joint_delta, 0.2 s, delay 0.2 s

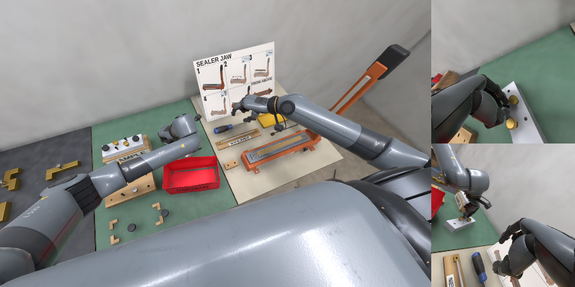R joints -7 65 -15 119 87 -29 -35, 509 -244 177, 27 28 -92, 63 67 40, 24, tips 16 19 123, 26 73 125, 6 44 75, -13 40 67. L joints 42 21 -74 82 15 -96 115, 543 61 58, -6 6 -100, -71 -70 0, 10, tips 17 -35 123, 25 -62 124, 6 -62 124, -13 -40 65. Torso joints 800. Base. Camera 114 -19 717, 48 -14 -87, -28 -96 0

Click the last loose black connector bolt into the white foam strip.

R501499499499500500500499t500500500i500500500m500500500r500500500 L507513517537508469490508t500506501i500498500m500498501r500500500 B500500500
